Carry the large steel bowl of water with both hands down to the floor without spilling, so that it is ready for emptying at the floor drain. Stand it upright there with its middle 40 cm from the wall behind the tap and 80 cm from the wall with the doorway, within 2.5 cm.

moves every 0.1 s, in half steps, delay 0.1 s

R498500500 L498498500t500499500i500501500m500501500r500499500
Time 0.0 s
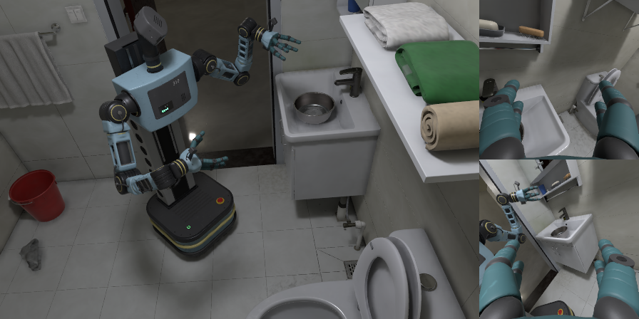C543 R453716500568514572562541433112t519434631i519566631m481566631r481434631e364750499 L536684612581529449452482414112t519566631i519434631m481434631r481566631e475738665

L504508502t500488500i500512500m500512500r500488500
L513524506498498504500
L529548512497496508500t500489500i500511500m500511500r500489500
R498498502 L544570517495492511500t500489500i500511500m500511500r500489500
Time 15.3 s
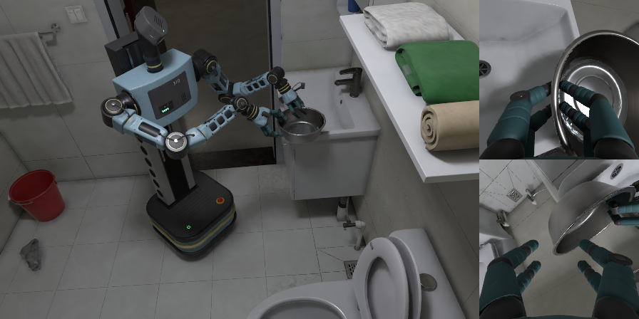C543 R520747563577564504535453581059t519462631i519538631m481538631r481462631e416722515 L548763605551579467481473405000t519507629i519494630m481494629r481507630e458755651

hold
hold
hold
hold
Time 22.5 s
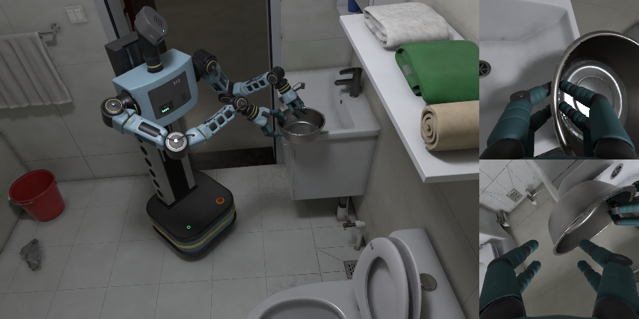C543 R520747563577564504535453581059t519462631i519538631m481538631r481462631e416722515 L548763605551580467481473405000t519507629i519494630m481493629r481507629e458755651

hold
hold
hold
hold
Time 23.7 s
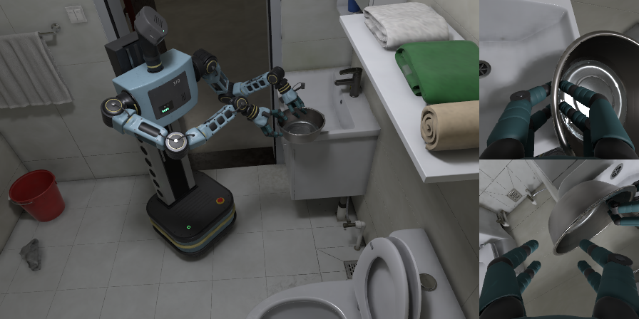C543 R520747563577564504535453581059t519462631i519538631m481538631r481462631e416722515 L548763605551580467481473405000t519507629i519494630m481493629r481507629e458755651

hold
hold
hold
hold
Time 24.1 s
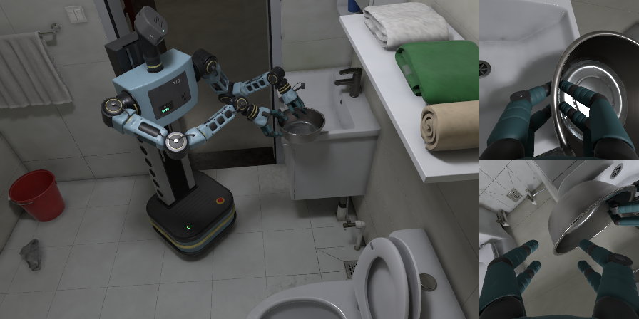C543 R520747563577564504535453581059t519462631i519538631m481538631r481462631e416722515 L548763605551580468481473405000t519507629i519494630m481493629r481507629e458755651

hold
hold
hold
hold
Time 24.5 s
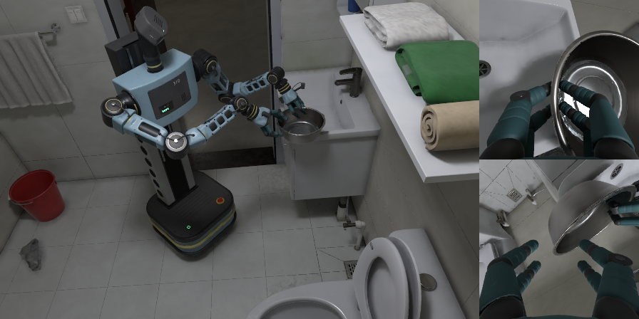C543 R520747563577564504535453581059t519462631i519538631m481538631r481462631e416722515 L548763605551580468481473405000t519507629i519494630m481493629r481507629e458755651

hold
hold
hold
hold
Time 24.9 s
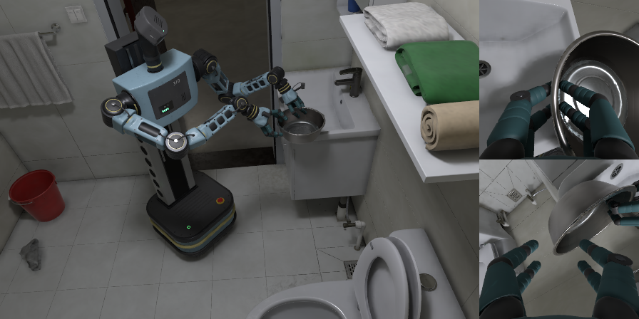C543 R520747563577564504535453581059t519462631i519538631m481538631r481462631e416722515 L548763605551580468481473405000t519507629i519494630m481493629r481507629e458755651

Li500519490m500517491r500480487
hold
hold
hold
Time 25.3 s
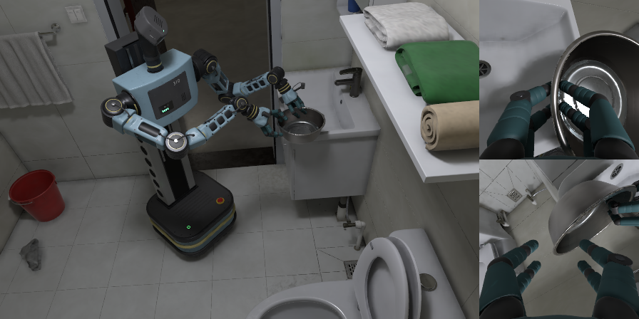C543 R520747563577564504535453581059t519462631i519538631m481538631r481462631e416722515 L548763605551579468481473405000t519507629i519494630m481493629r481507629e458755651

hold
hold
hold
hold
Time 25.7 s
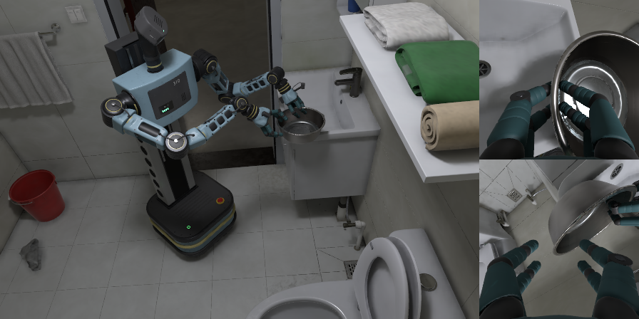C543 R520747563577564504535453581059t519462631i519538631m481538631r481462631e416722515 L548763605551579468481473405000t519507629i519494630m481493629r481507629e458755651

hold
hold
hold
Lt500485492i500523487m500521488r500477485
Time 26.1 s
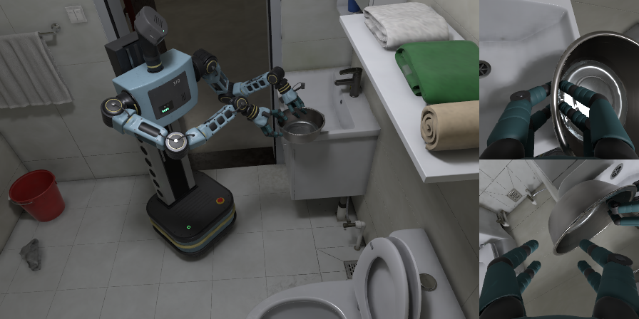C543 R520747563577564504535453581059t519462631i519538631m481538631r481462631e416722515 L548763605551579468481473405000t519507629i519494630m481493629r481507629e458755651

Lt500483491i500526485m500524486r500475483
Lt500481489i500528482m500526483r500472480
Lt500486493i500520489m500518490r500480487
Lt500487493i500519490m500517491r500480488
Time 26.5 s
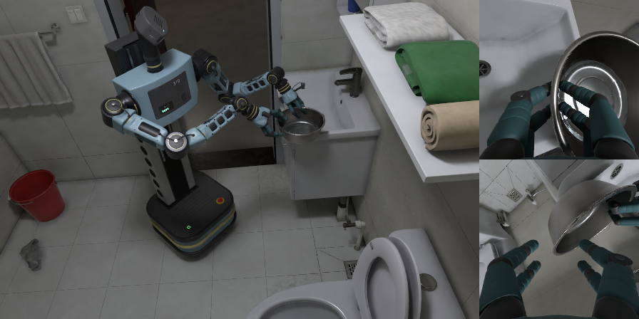C543 R520747563577564504535453581059t519462631i519538631m481538631r481462631e416722515 L548763605551579468481473405000t519507629i519494630m481493629r481507629e458755651

Lt500486493i500521489m500519490r500479487
Lt500484491i500524486m500522487r500476484
Lt500482490i500527484m500525485r500474482
Li500527483
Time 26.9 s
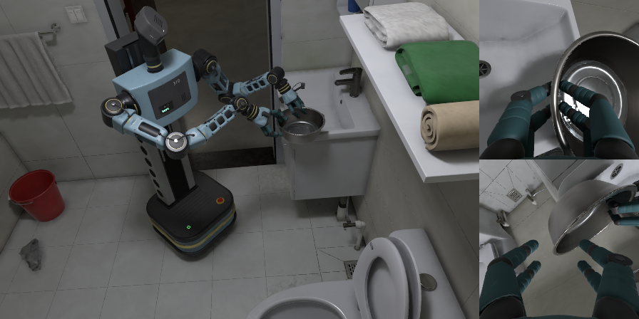C543 R520747563577564504535453581059t519462631i519538631m481538631r481462631e416722515 L548763605551579468481473405000t519507629i519494630m481493629r481507629e458755651

Lt500481489i500528482m500526483r500472480
hold
hold
hold
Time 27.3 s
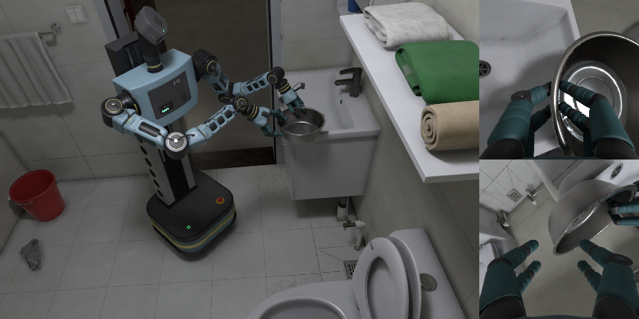C543 R520747563577564504535453581059t519462631i519538631m481538631r481462631e416722515 L548763605551579468481473405000t519507629i519494630m481493629r481506629e458755651

hold
hold
hold
hold
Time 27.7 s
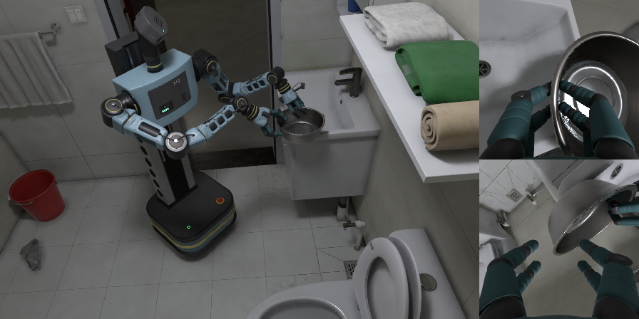C543 R520747563577564504535453581059t519462631i519538631m481538631r481462631e416722515 L548763605551579468481473405000t519507629i519494630m481493629r481506629e458755651

hold
hold
hold
hold
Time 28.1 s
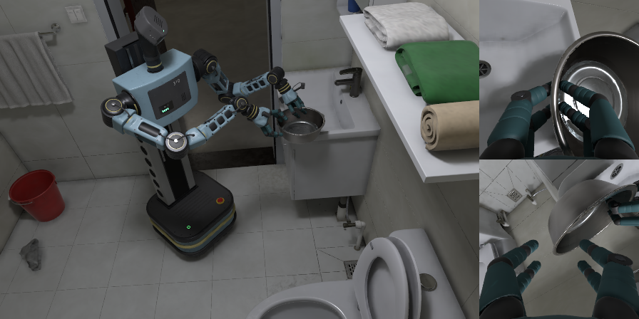C543 R520747563577564504535453581059t519462631i519538631m481538631r481462631e416722515 L548763605551579468481473405000t519507629i519494630m481493629r481506629e458755651

hold
hold
hold
hold
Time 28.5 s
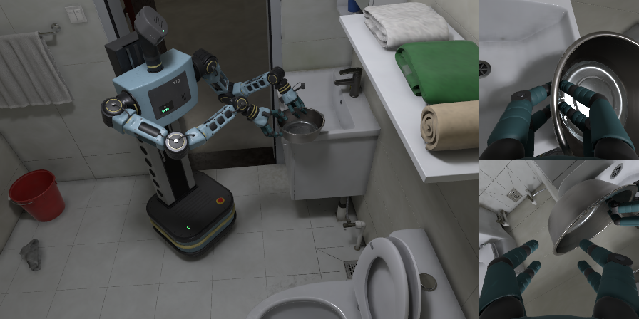C543 R520747563577564504535453581059t519462631i519538631m481538631r481462631e416722515 L548763605551579468481473405000t519507629i519494630m481493629r481506629e458755651

hold
hold
hold
hold
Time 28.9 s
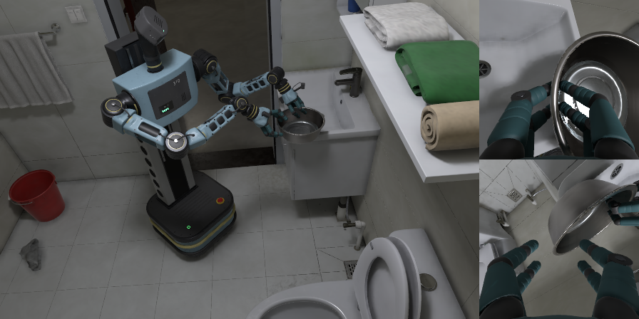C543 R520747563577564504535453581059t519462631i519538631m481538631r481462631e416722515 L548763605551579468481473405000t519507629i519494630m481493629r481506629e458755651

hold
hold
hold
Li500528481r500473481
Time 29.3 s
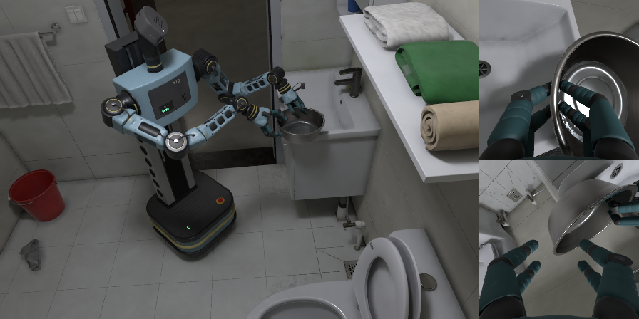C543 R520747563577564504535453581059t519462631i519538631m481538631r481462631e416722515 L548763605551579468481473405000t519507629i519494630m481493629r481506629e458755651

hold
hold
hold
hold
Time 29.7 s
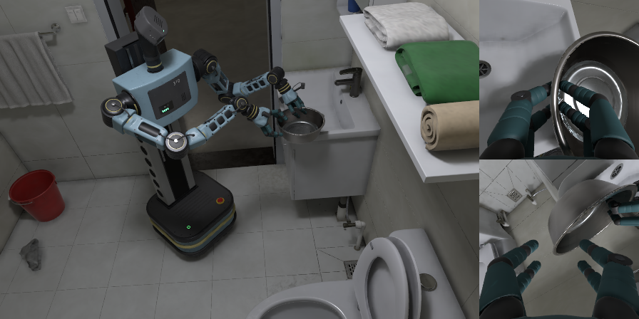C543 R520747563577564504535453581059t519462631i519538631m481538631r481462631e416722515 L548763605551580468481473405000t519507629i519494630m481493629r481506629e458755651

hold
hold
hold
hold
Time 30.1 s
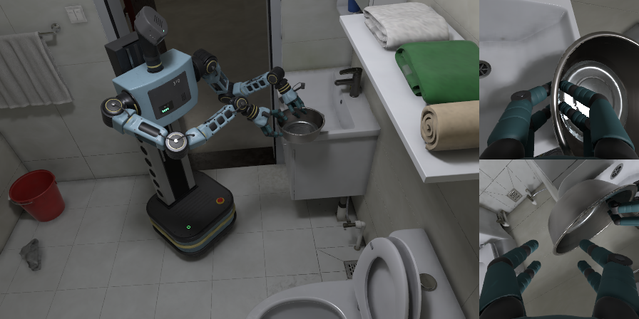C543 R520747563577564504535453581059t519462631i519538631m481538631r481462631e416722515 L548763605551580468481473405000t519507629i519494630m481493629r481506629e458755651

hold
hold
hold
hold
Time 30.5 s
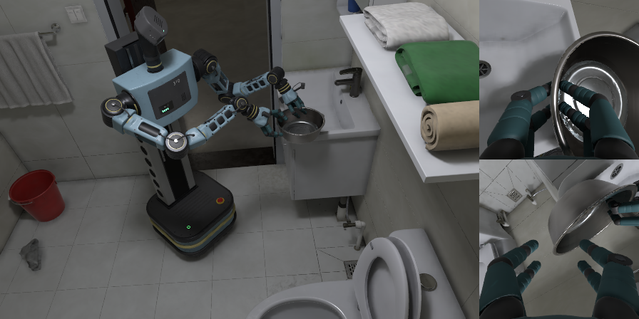C543 R520747563577564504535453581059t519462631i519538631m481538631r481462631e416722515 L548763605551580468481473405000t519507629i519494630m481493629r481506629e458755651

hold
hold
hold
hold
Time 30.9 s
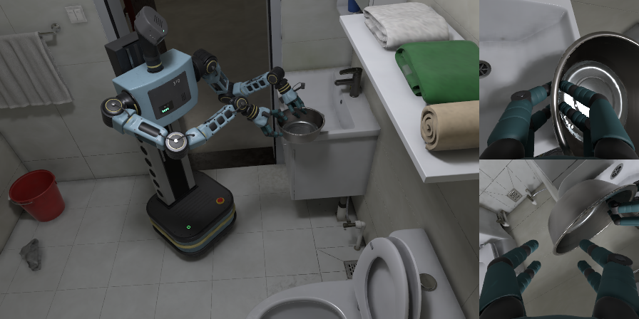C543 R520747563577564504535453581059t519462631i519538631m481538631r481462631e416722515 L548763605551580468481473405000t519507629i519494630m481493629r481506629e458755651

hold
hold
hold
hold
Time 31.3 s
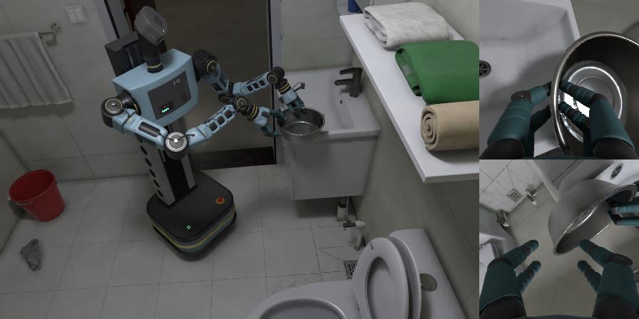C543 R520747563577564504535453581059t519462631i519538631m481538631r481462631e416722515 L548763605551580468481473405000t519507629i519494630m481493629r481506629e458755651

hold
hold
hold
hold
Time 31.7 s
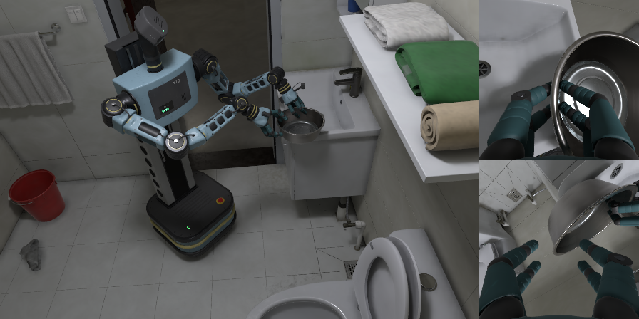C543 R520747563577564504535453581059t519462631i519538631m481538631r481462631e416722515 L548763605551580468481473405000t519507629i519494630m481493629r481506629e458755651

hold
hold
hold
hold
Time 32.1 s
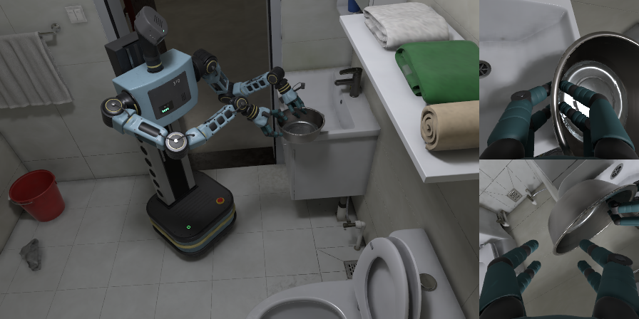C543 R520747563577564504535453581059t519462631i519538631m481538631r481462631e416722515 L548763605551580468481473405000t519507629i519494630m481493629r481506629e458755651

hold
hold
hold
hold
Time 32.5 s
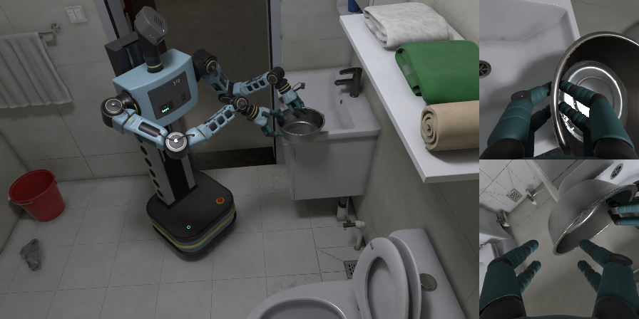C543 R520747563577564504535453581059t519462631i519538631m481538631r481462631e416722515 L548763605551580468481473405000t519507629i519494630m481493629r481506629e458755651

hold
hold
hold
hold
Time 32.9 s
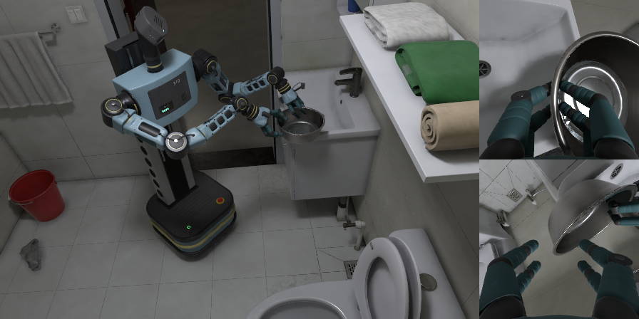C543 R520747563577564504535453581059t519462631i519538631m481538631r481462631e416722515 L548763605551580468481473405000t519507629i519494630m481493629r481506629e458755651

hold
hold
hold
hold
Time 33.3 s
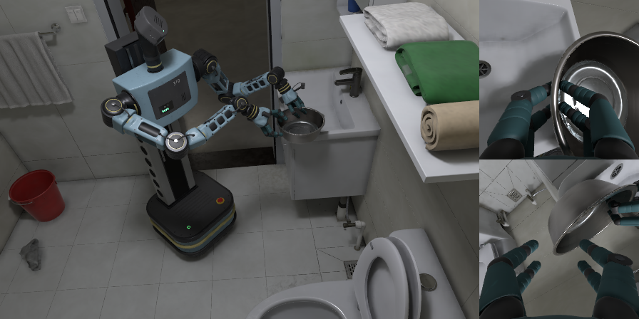C543 R520747563577564504535453581059t519462631i519538631m481538631r481462631e416722515 L548763605551580468481473405000t519507629i519494630m481493629r481506629e458755651

hold
hold
Lt500480488i500529481m500526484r500474482
hold
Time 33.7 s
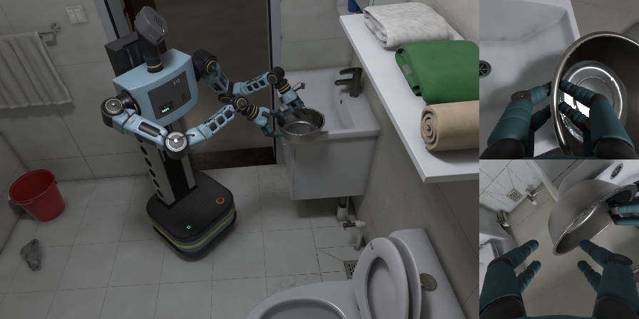C543 R520747563577564504535453581059t519462631i519538631m481538631r481462631e416722515 L548763605551580468481473405000t519507629i519494630m481493629r481506629e458755651

hold
hold
hold
hold
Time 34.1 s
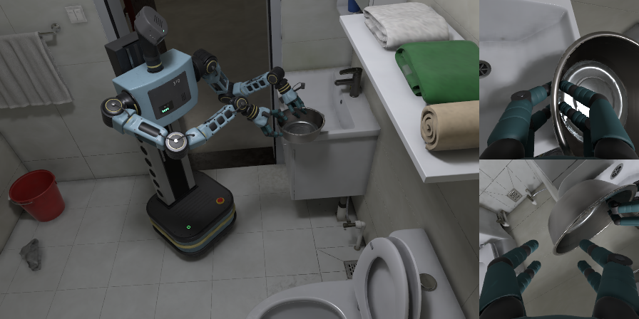C543 R520747563577564504535453581059t519462631i519538631m481538631r481462631e416722515 L548763605551580468481473405000t519507629i519494630m481493629r481506629e458755651

hold
hold
hold
hold
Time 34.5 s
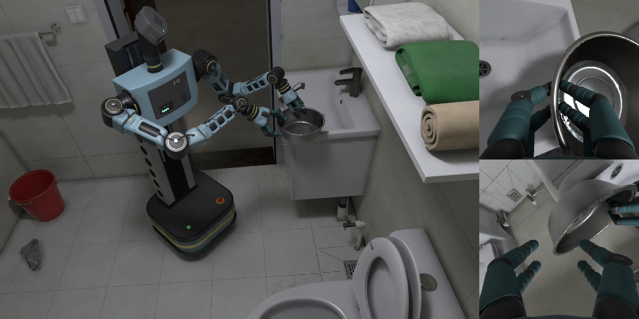C543 R520747563577564504535453581059t519462631i519538631m481538631r481462631e416722515 L548763605551580468481473405000t519507629i519494630m481493629r481506629e458755651

hold
hold
hold
hold
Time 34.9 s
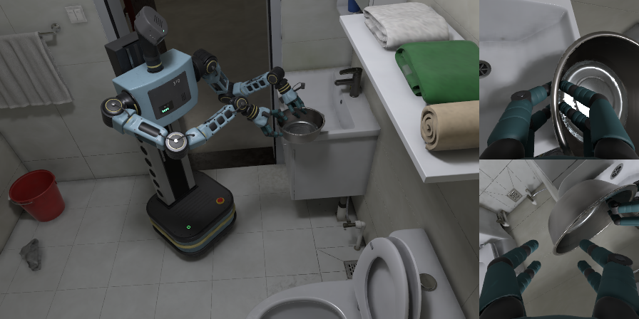C543 R520747563577564504535453581059t519462631i519538631m481538631r481462631e416722515 L548763605551580468481473405000t519507629i519494630m481493629r481506629e458755651

hold
hold
hold
hold
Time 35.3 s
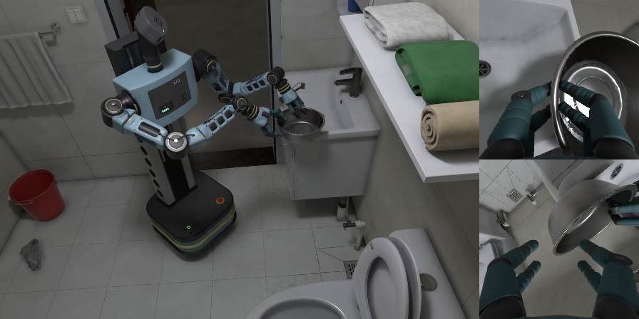C543 R520747563577564504535453581059t519462631i519538631m481538631r481462631e416722515 L548763605551580468481473405000t519507629i519494630m481493629r481506629e458755651

hold
hold
hold
hold
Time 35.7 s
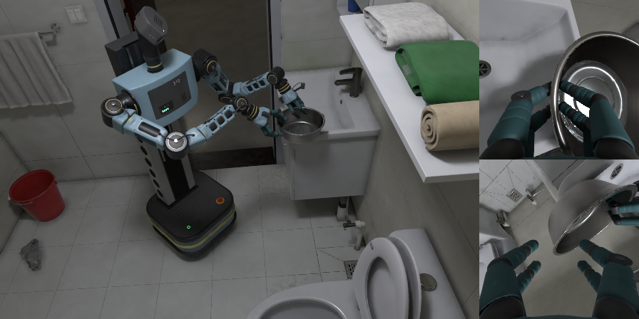C543 R520747563577564504535453581059t519462631i519538631m481538631r481462631e416722515 L548763605551580468481473405000t519507629i519494630m481493629r481506629e458755651

hold
hold
hold
hold
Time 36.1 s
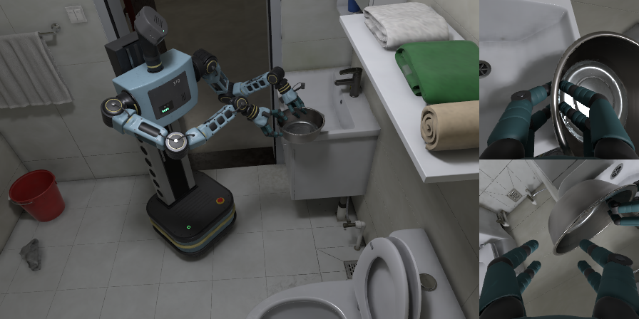C543 R520747563577564504535453581059t519462631i519538631m481538631r481462631e416722515 L548763605551580468481473405000t519507629i519494630m481493629r481506629e458755651

hold
hold
hold
hold
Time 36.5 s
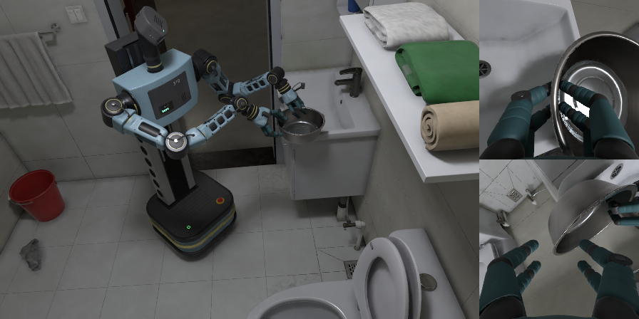C543 R520747563577564504535453581059t519462631i519538631m481538631r481462631e416722515 L548763605551580468481473405000t519507629i519494630m481493629r481506629e458755651

hold
hold
hold
hold
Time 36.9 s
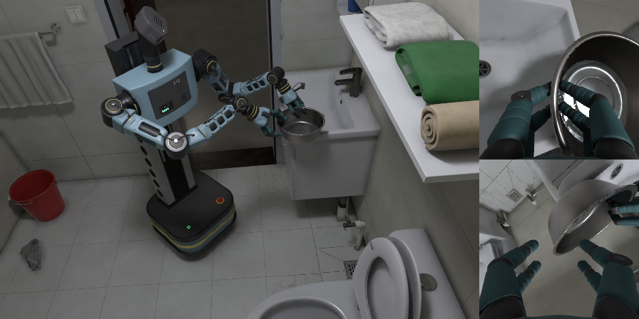C543 R520747563577564504535453581059t519462631i519538631m481538631r481462631e416722515 L548763605551580468481473405000t519507629i519494630m481493629r481506629e458755651

hold
hold
hold
hold
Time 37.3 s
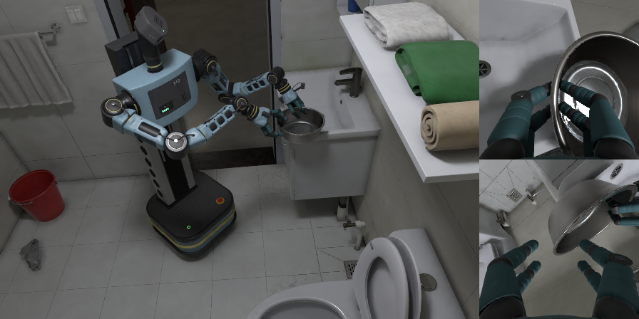C543 R520747563577564504535453581059t519462631i519538631m481538631r481462631e416722515 L548763605551580468481473405000t519507629i519494630m481493629r481506629e458755651

hold
hold
hold
hold
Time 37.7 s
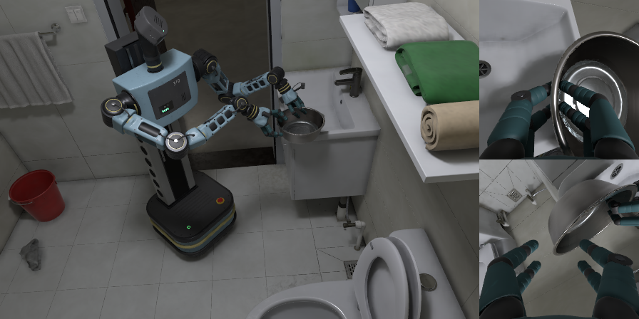C543 R520747563577564504535453581059t519462631i519538631m481538631r481462631e416722515 L548763605551580468481473405000t519507629i519494630m481493629r481506629e458755651

hold
hold
Li500529480r500474483
hold
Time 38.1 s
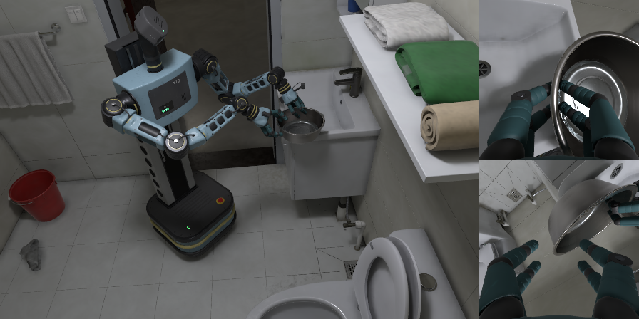C543 R520747563577564504535453581059t519462631i519538631m481538631r481462631e416722515 L548763605551580468481473405000t519507629i519494630m481493629r481506629e458755651

hold
hold
hold
hold
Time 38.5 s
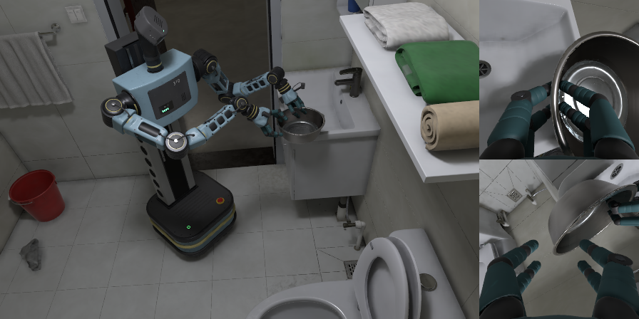C543 R520747563577564504535453581059t519462631i519538631m481538631r481462631e416722515 L548763605551580468481473405000t519507629i519494630m481493629r481506629e458755651

hold
hold
hold
hold
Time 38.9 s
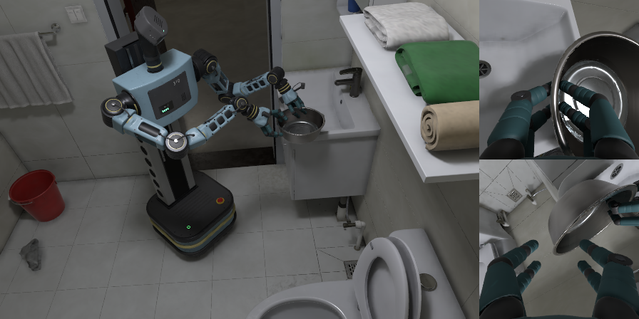C543 R520747563577564504535453581059t519462631i519538631m481538631r481462631e416722515 L548763605551580468481473405000t519507629i519494630m481493629r481506629e458755651

hold
hold
hold
hold
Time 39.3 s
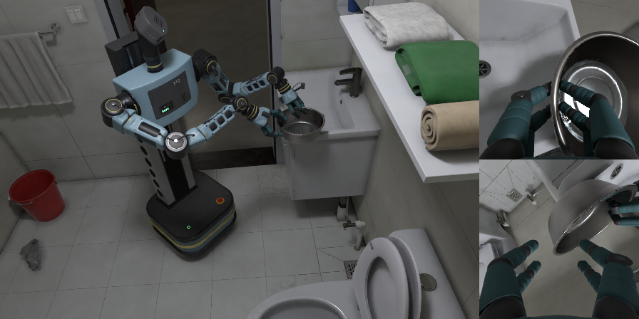C543 R520747563577564504535453581059t519462631i519538631m481538631r481462631e416722515 L548763605551580468481473405000t519507629i519494630m481493629r481506629e458755651

hold
hold
hold
hold
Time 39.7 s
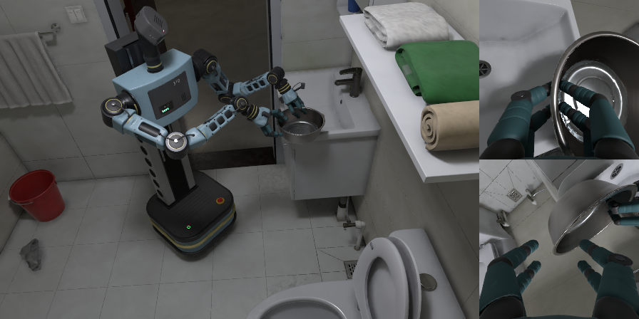C543 R520747563577564504535453581059t519462631i519538631m481538631r481462631e416722515 L548763605551580468481473405000t519507629i519494630m481493629r481507629e458755651

hold
hold
hold
hold
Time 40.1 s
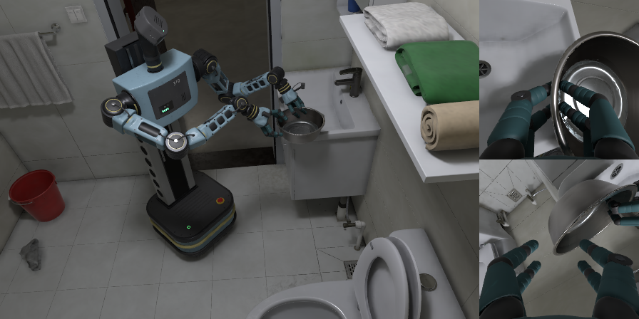C543 R520747563577564504535453581059t519462631i519538631m481538631r481462631e416722515 L548763605551580468481473405000t519507629i519494630m481493629r481507629e458755651

hold
hold
hold
hold
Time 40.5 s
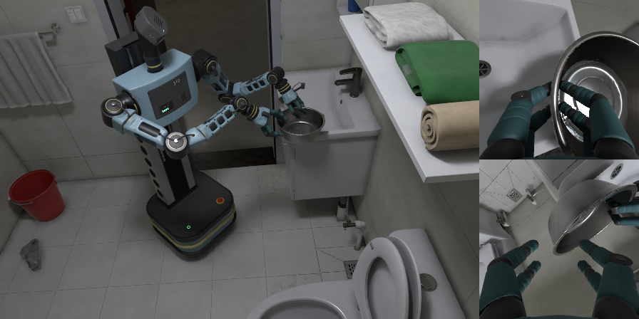C543 R520747563577564504535453581059t519462631i519538631m481538631r481462631e416722515 L548763605551580468481473405000t519507629i519494630m481493629r481507629e458755651

hold
hold
hold
hold
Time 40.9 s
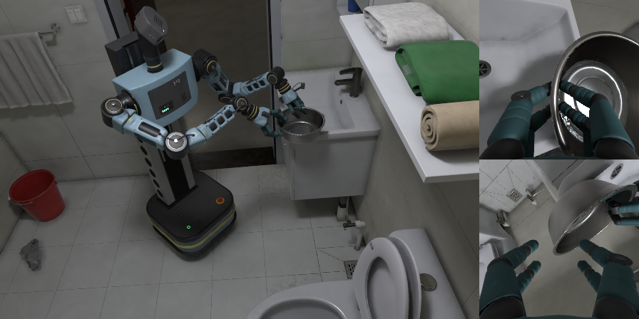C543 R520747563577564504535453581059t519462631i519538631m481538631r481462631e416722515 L548763605551580468481473405000t519507629i519494630m481493629r481506629e458755651

hold
hold
hold
hold
